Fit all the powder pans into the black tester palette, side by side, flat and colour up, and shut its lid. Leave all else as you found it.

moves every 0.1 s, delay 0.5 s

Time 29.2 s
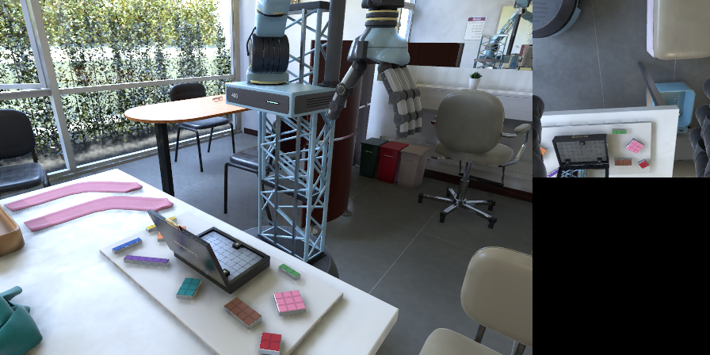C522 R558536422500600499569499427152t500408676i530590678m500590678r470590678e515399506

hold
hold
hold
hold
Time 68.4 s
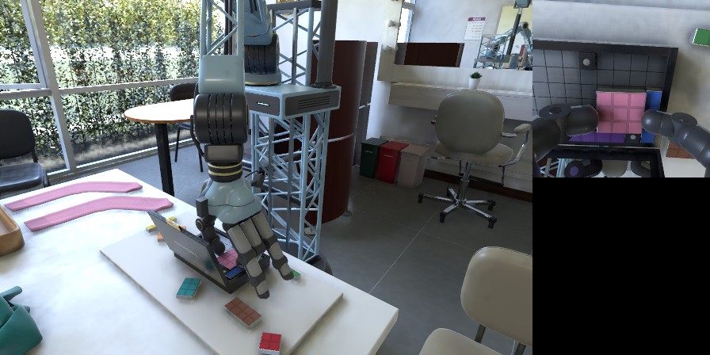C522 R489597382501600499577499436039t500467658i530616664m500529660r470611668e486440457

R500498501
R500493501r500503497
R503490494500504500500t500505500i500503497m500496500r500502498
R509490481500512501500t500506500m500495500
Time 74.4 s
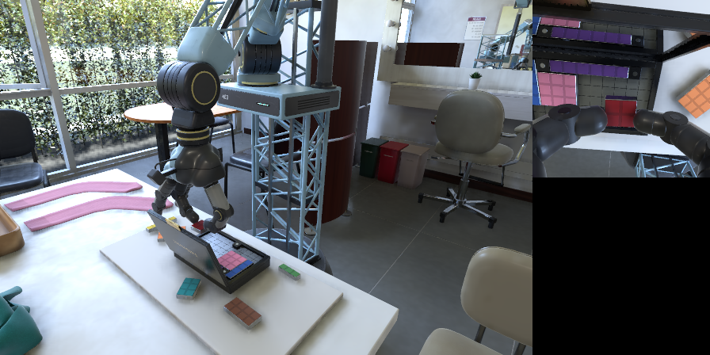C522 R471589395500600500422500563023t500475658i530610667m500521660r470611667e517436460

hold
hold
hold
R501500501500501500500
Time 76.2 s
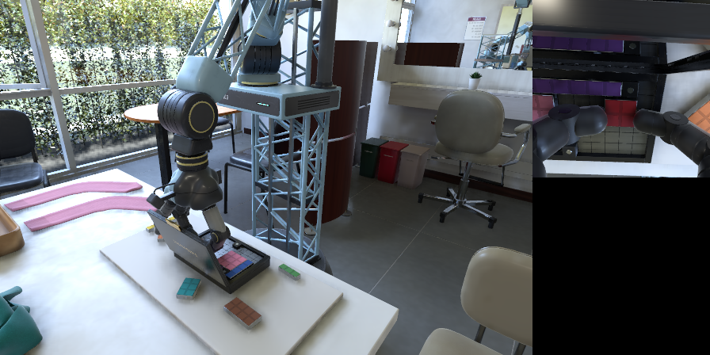C522 R471598395500600501424500564023t500475658i530610667m500521660r470611667e515442456

Rm500499500
Rt500499500m500501500
hold
Rt500498500m500502500
Ri500506496m500503500r500506496
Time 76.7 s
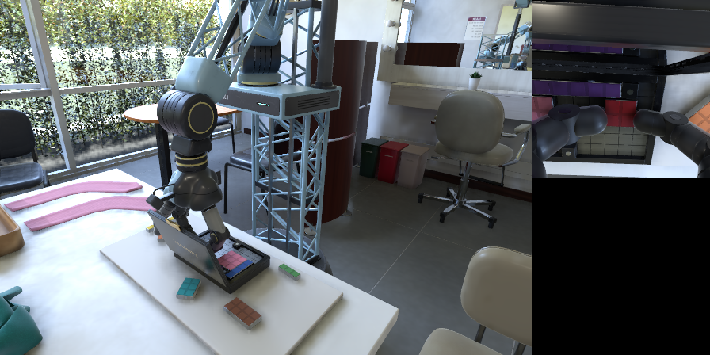C522 R471598395500600501424500564023t500475658i530610667m500521660r470611667e515442456

Rt500499500i500510493r500510493
Ri500510492r500511492
R500499500i500508494r500508494
R500495500i500505496r500505496
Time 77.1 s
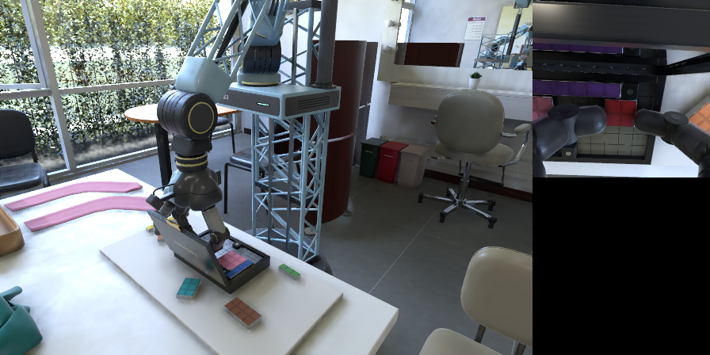C522 R471598395500600501424500564025t500474658i530610667m500522660r470611667e515442456

R498490502t500503500i500504497m500498500
R489488511t500505500m500495500r500501499
R477489523t500505500m500495500
R465493534t500504500m500496500e478483509
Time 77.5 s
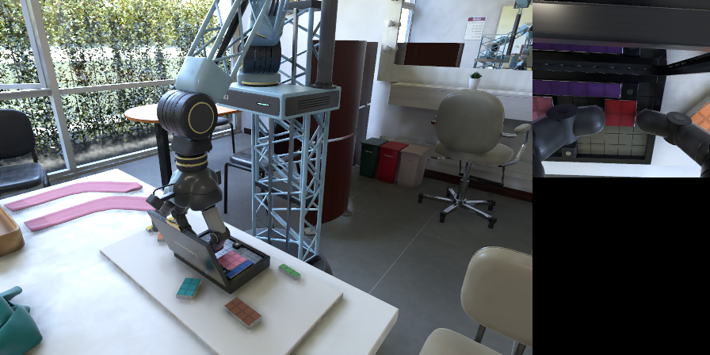C522 R471598395500600501424500564028t500473658i530621660m500525660r470622659e515442456

R459497541t500500499i500499501m500498499e472484508
R457501543500501500500t500500499i500496503m500497498r500498502e468486507
R458504543500502500500t500501500i500499500m500499500r500502498e465489506
R463506537500502500500t500500499m500498500r500501499e468493505
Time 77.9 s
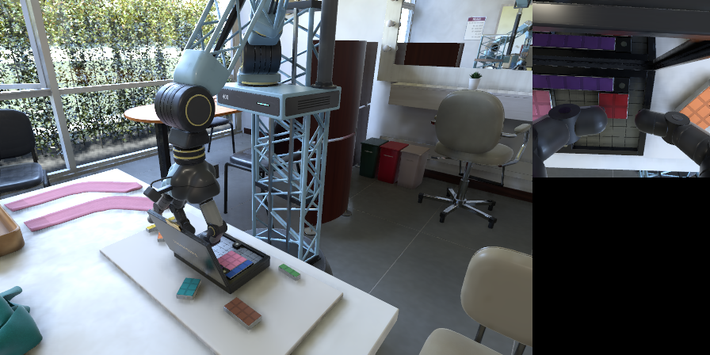C522 R467594399500600500423500564021t500477658i530625657m500521660r470624658e513438459

R470506530500502500500t500501500i500497503m500498500r500499501e473497503
R479506520i500502499m500500501r500503498
R486505514t500501501
hold
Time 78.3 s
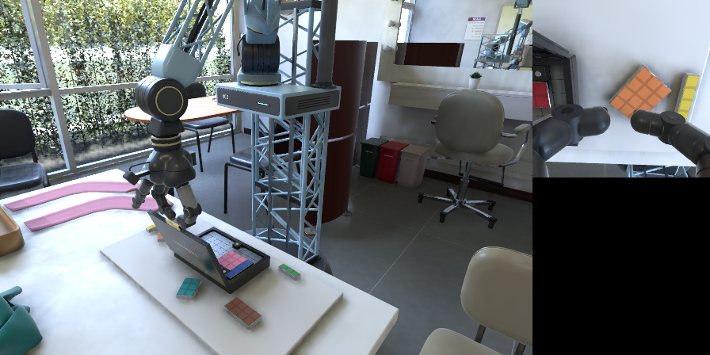C522 R450594416500600500424500565017t500478657i530622659m500518659r470622660e500432462

R497501502i500501499m500501500
hold
R500500501
hold
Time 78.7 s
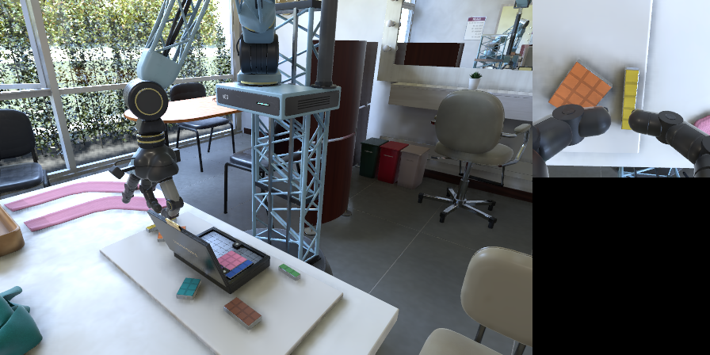C522 R440597425500600500425500567016t500478657i530624658m500518660r470623659e491431463

R500503501
R499510500i500502498
R499514501
R500514501
R501510500t500501499i500502498m500499499
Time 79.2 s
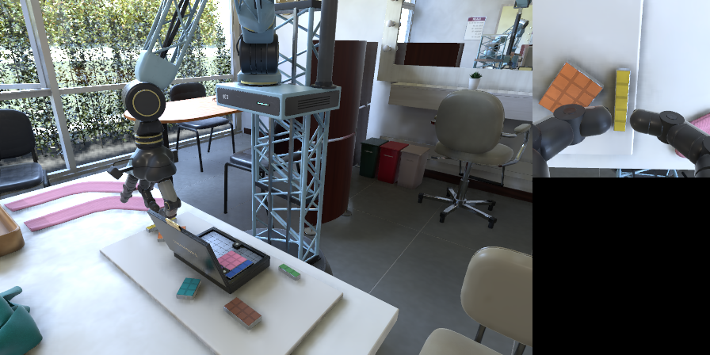C522 R440597426500600500425500567016t500479658i530623658m500518660r470623658e490431463

R500506500t500502499i500499501m500497499r500499501
R499503500t500503500i500502498m500497500r500501499
Rt500505500m500496500
Rm500496500
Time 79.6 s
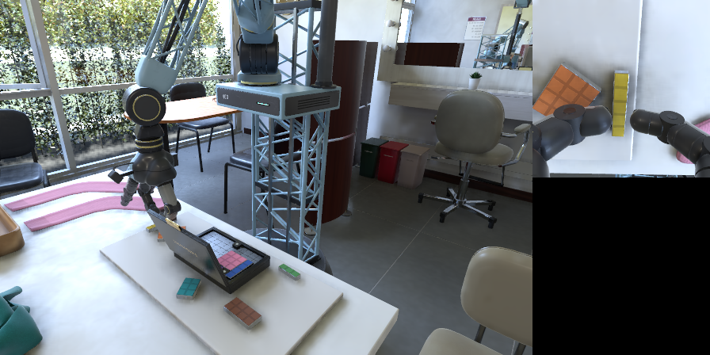C522 R439601426500600500425500567016t500479658i530623659m500518660r470623658e488434460

Rt500504500m500495500
Rt500499500m500500501r500502498
Rt500500499i500501499m500497498r500500499
R500498500i500499501r500498502
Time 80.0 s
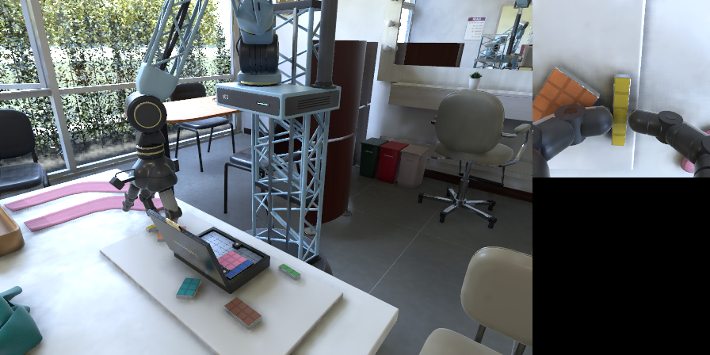C522 R439603426500600500425500567012t500481658i530622659m500516660r470623659e488435460

R500492500t500502499i500497502m500497498r500497502
R501487501500494500500i500497502r500498501
R503485503500482500500i500497502r500499501
R507487504500468500500i500494504r500501499
R510488505500458500500i500493505m500497499
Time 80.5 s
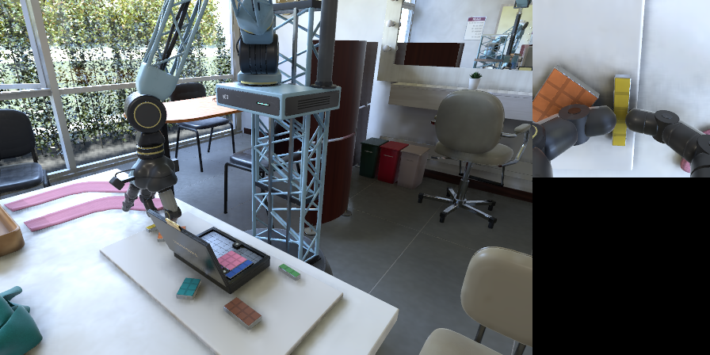C522 R439603426500600500425500567008t500482658i530621660m500514660r470621661e488435460

R514490505500453499500
R515491504500451499500r500498501
R516492503500450499500r500496503
R516492502500449499500
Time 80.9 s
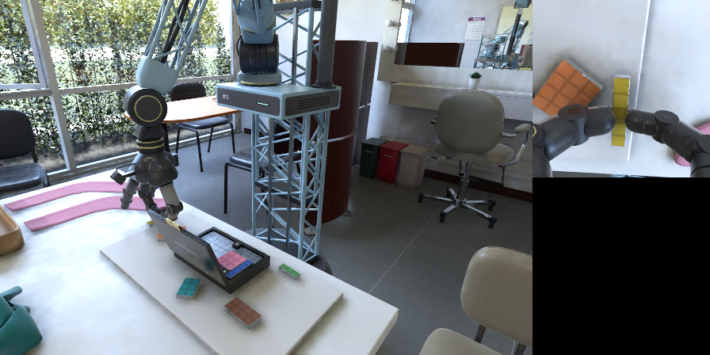C522 R440599427500600500416500554008t500482658i530617663m500514660r470614666e487430464

R517493501500450499500r500496503
R518494500500450499500r500498501
R518495499500450499500
R518496498500450499500
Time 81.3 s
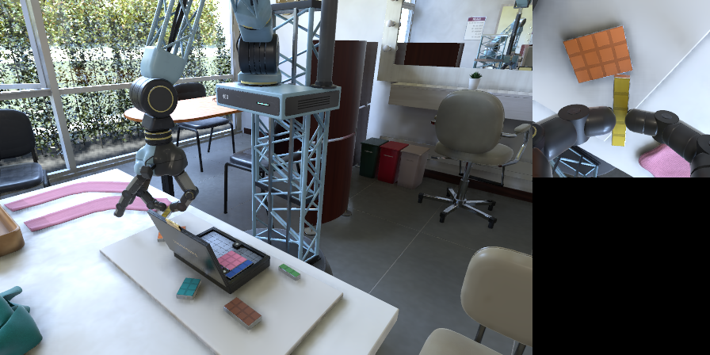C522 R446595429500600500400500491008t500483658i530611667m500514660r470615665e482423470

R518496497500450499500
R519496495500450499500
R519497494499450499500
R518498493499450499500
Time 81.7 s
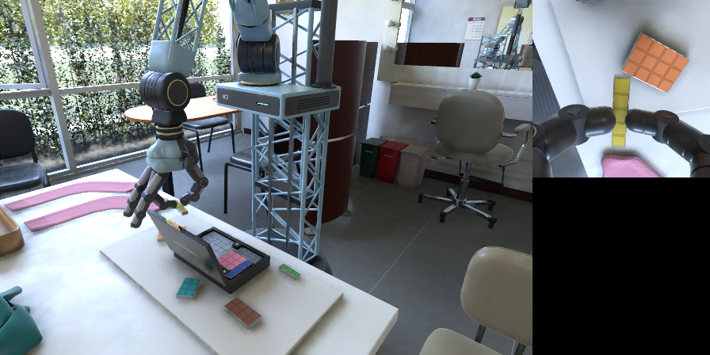C522 R453592429500600500431500428008t500483658i530611668m500514660r470611668e477420475

R518499493500450499500
R518499492500450499500e492503500
R517500490500450499500e491504499
R517500488500450499500e488506498
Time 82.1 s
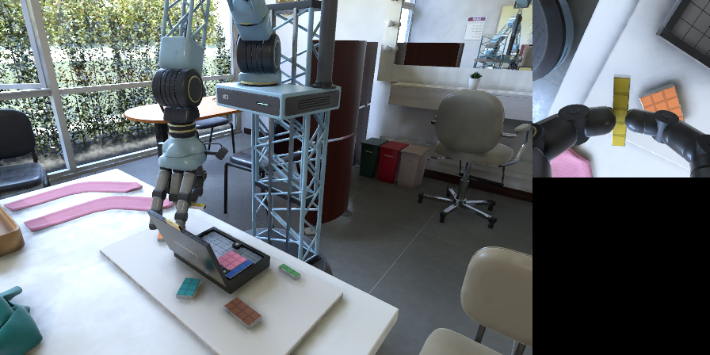C522 R460591427500600500495500400008t500483658i530611668m500514660r470611667e473418477

R516501487499450499500e484508497
R516502486499450499500e483509496
R515503485499450500500e482512495
R514504482499451500500e481515494
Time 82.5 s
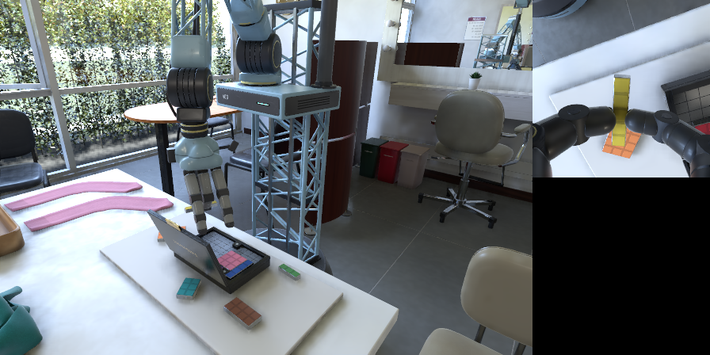C522 R468590424500600500561500421008t500483658i530611668m500514660r470611667e469419477

R513505480499452499500e480517492
R512505479500453499500e479519491
R509505480499457500500
R506505482499463500500
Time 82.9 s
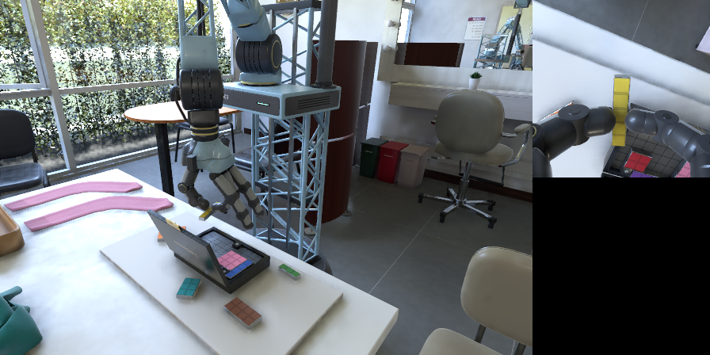C522 R474591419500600500598500480008t500483658i530611668m500514660r470611667e463423476

R504504485499472499500
R502504489500481499500
R501503493499489500500
hold
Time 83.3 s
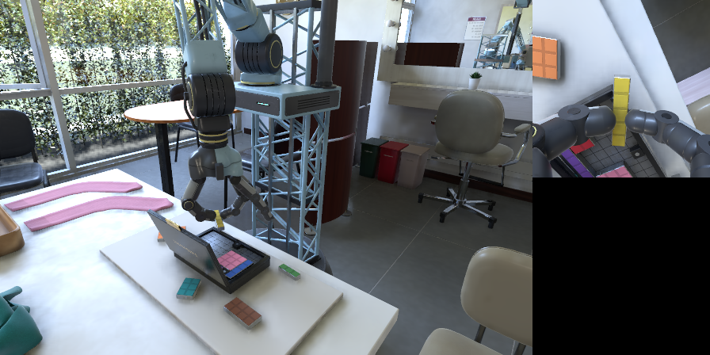C522 R480593411500600501589500546008t500483658i530611668m500514660r470611667e455430472

hold
R499499500500500500500
hold
hold
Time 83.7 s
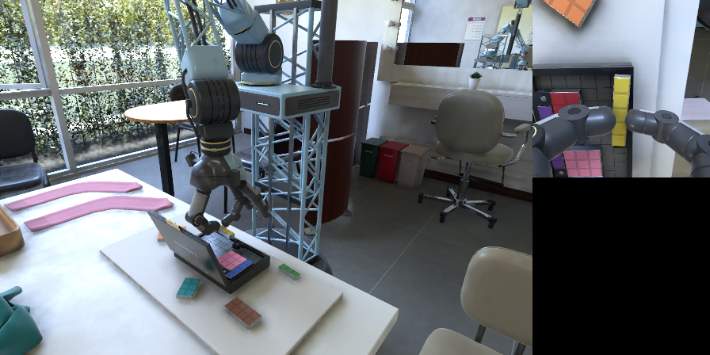C522 R481595405500600500566499575008t500483658i530611668m500514660r470611667e450436470

hold
hold
R500501501
R500503501
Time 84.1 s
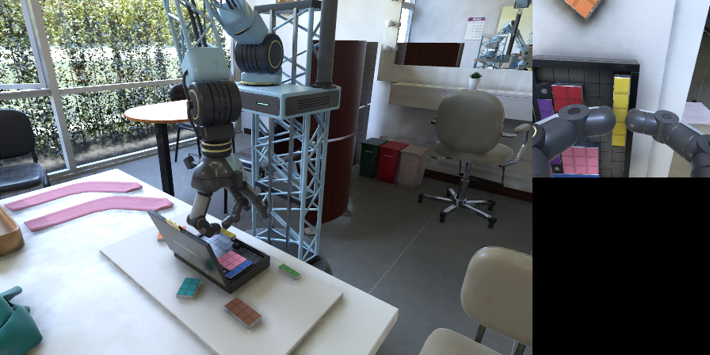C522 R481595405500600500564500577008t500483658i530611668m500514660r470611667e450435470

R500505500
R500504500
R500503500
R500502500
R500503500
R500504500
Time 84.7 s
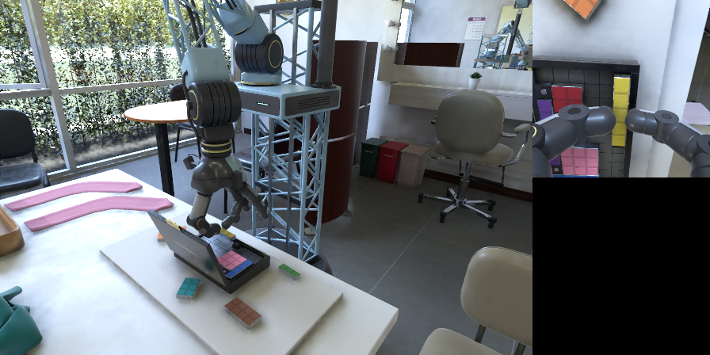C522 R481596405500600500564500576008t500483658i530611668m500514660r470611667e450436470

R501504501
hold
hold
hold
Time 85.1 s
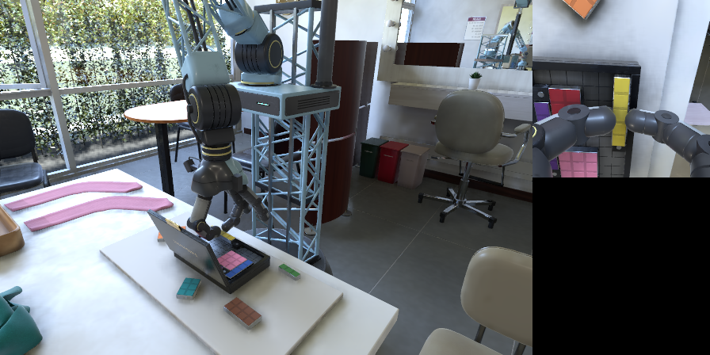C522 R481597405500600500564500576008t500483658i530611668m500514660r470611667e450437469

R500500501m500499499
Rt500501500m500499500
Rt500499500m500501500
hold
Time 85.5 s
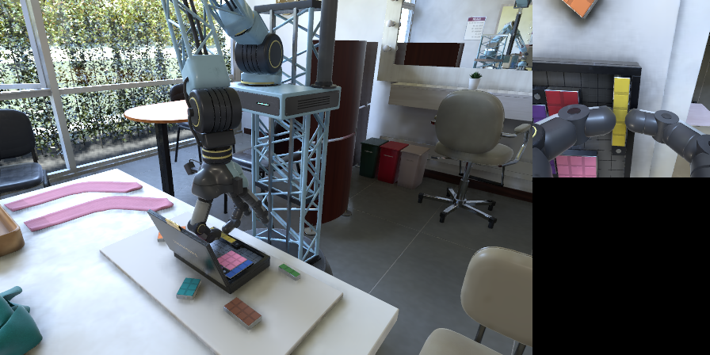C522 R481598405500600500564500576008t500483658i530611668m500514660r470611667e451437468

Rt500498500m500502500
Rt500498500i500506496m500503500r500505496
Ri500509493r500509493
Ri500511492r500510492
R500497500i500508493r500508494
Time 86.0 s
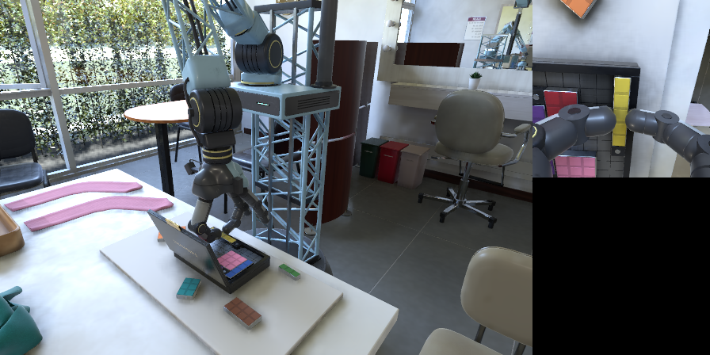C522 R481598405500600500564500576008t500483658i530611668m500514660r470611667e451437468

R500493500i500505496r500506496
R505489495
R513489485501500501500i500505496r500501499
R525491474502500502500i500503497
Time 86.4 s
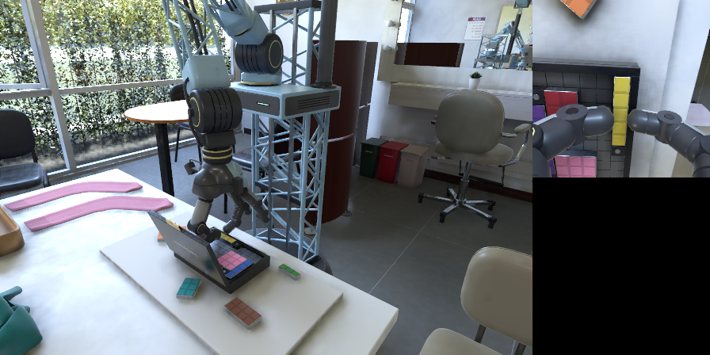C522 R481598405500600500564500576012t500481658i530617663m500517660r470617663e451437469

R537493468503501503500r500502498
R544494465503501503500t500497500m500503500r500504496
R545495462503501504500t500494500m500506500r500504496
R537498456503501504500t500491500m500509500
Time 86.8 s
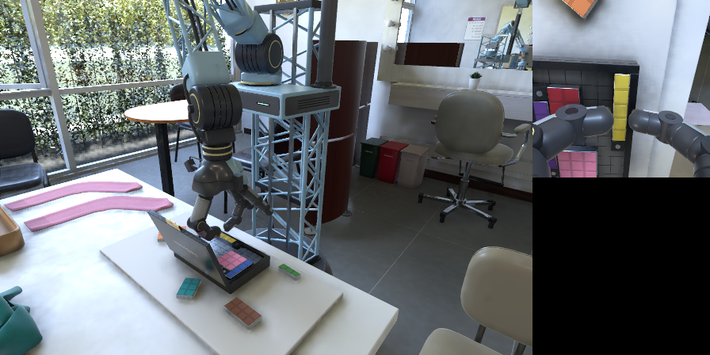C522 R483595404500600500564500576013t500481658i530623659m500517660r470624658e452436469

R524501449503502504500r500504496
R508503446502502503500r500503497
R493505446501501503500
R483506452501501502500
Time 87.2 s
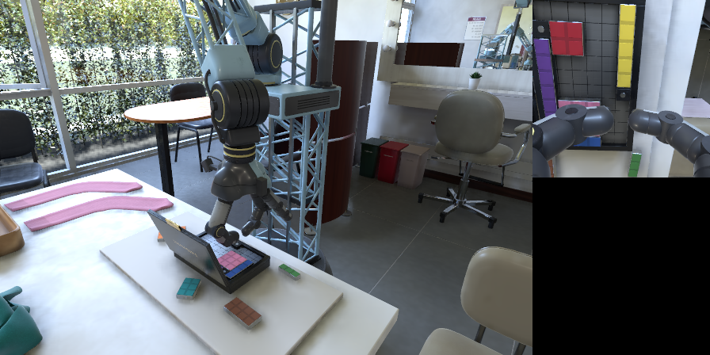C522 R497592391497600504565499576015t500479658i530625657m500518660r470622659e463443459

R480508460
R481509471500501501500r500503497
R487509482
R492507491
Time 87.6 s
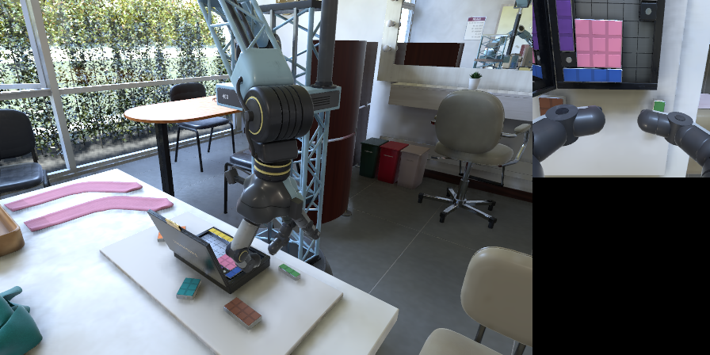C522 R505593371492599508567499574031t500472658i530625657m500526660r470622660e472458449

Rr500503497
hold
hold
Rr500503497
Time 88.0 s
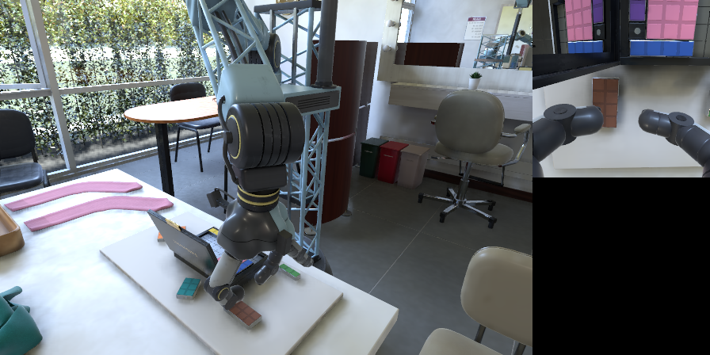C522 R498596356491599511568498573032t500471658i530625657m500526660r470621661e473470444

R500501500
R500505500r500503497
R501511500500499501500r500503497
R501514500r500503497
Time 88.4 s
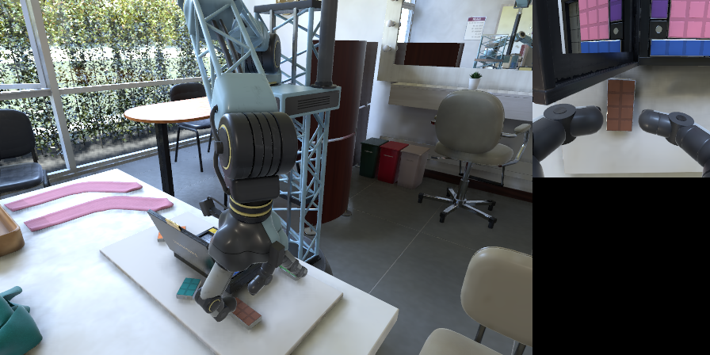C522 R497597355490599510568499574032t500471658i530625657m500526660r470619662e473471443

R501512500t500502500m500498500r500508493
R499508501i500498501m500497499r500508493
R499505501t500501500i500500501m500499500r500508493
Rt500504500m500496500
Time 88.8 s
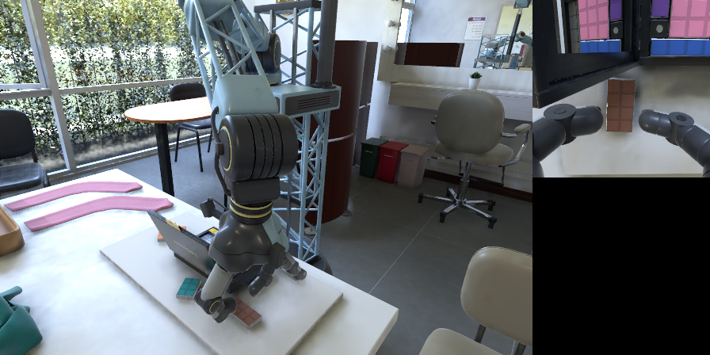C522 R497599354490599510568500574032t500471658i530625657m500526660r470617664e474473443

Rt500504500m500495500
Rt500504500m500495500
Rt500504500m500495500
R500500500t500500499i500499501m500498499
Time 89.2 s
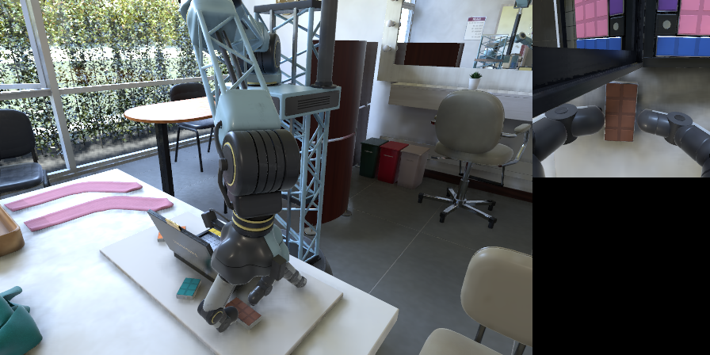C522 R497603355489599510567500574028t500473658i530623658m500525660r470620661e474475442

R500500500i500495504m500497498r500500499
R500496500i500494505r500498501
R500489501t500502499i500493506m500496498r500498502
R506481506499499500500t500503499i500494505
R513477513500498500500i500494505m500497499r500502499
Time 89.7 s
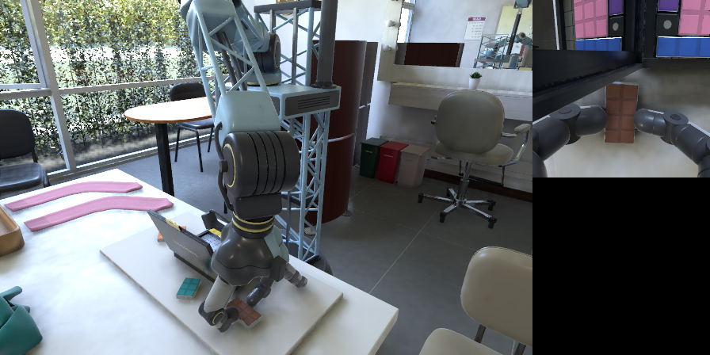C522 R497603355489599510567500574023t500475659i530624657m500522661r470621660e474475442

R521474523500497500500i500494504
R525473531500497500500
R521476541i500497502r500499500
R512482546r500498501
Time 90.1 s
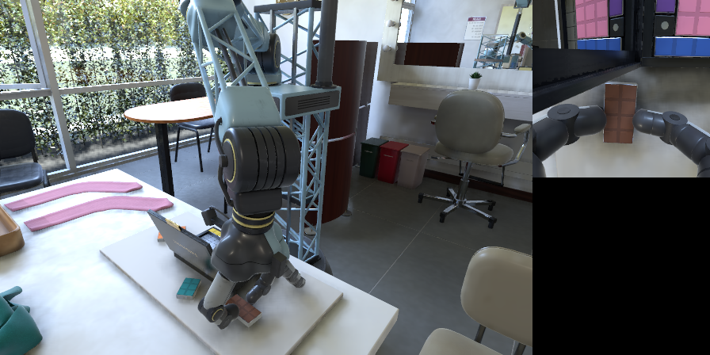C522 R498600355489599509567500574023t500474658i530617663m500521660r470616665e474472443

R495494547r500497502
R481504543r500495503
R475512536
R478515527
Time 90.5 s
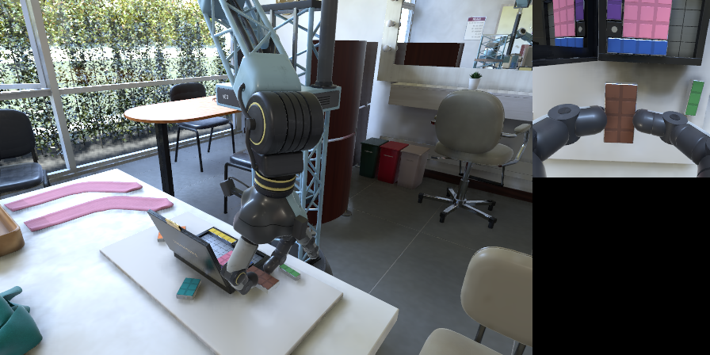C522 R507590367489599508564501577023t500475658i530611667m500521660r470616664e476456449

R485514517
R492511510
R496507505
hold
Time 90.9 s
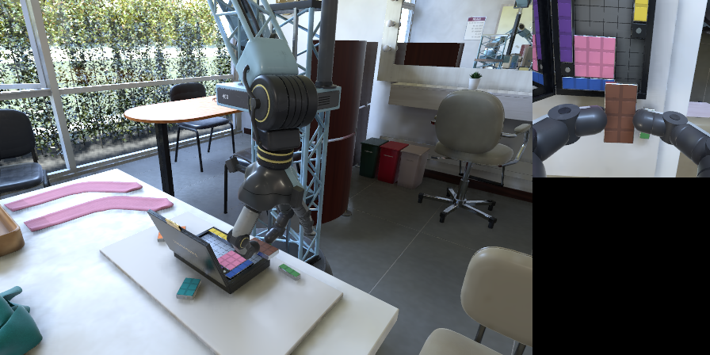C522 R502590384489599508564501577023t500475658i530611668m500521660r470611667e471445456

hold
hold
hold
hold
